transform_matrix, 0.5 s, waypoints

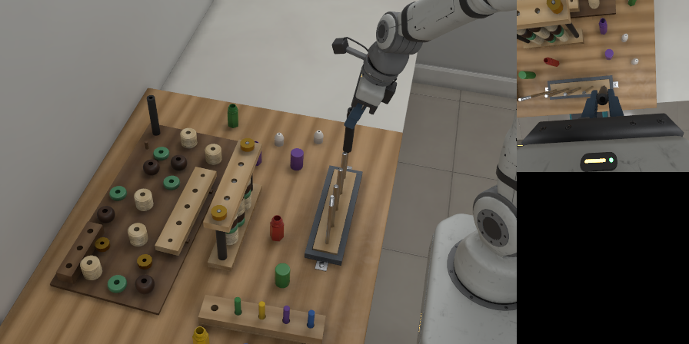R 370 -230 197, 29 1 -96, 0 -100 -1, 18. Base. Camera 274 777 1082, 19 -66 -72, -96 -27 -1
matrix: 0.956 0.004 0.293 0.370 0.001 -1.000 0.009 -0.230 0.293 -0.008 -0.956 0.197; gripper: 0.018
base: 0.000 0.000 0.000

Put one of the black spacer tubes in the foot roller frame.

matrix: 0.956 -0.003 0.294 0.369 -0.004 -1.000 0.002 -0.230 0.294 -0.004 -0.956 0.115; gripper: 0.000
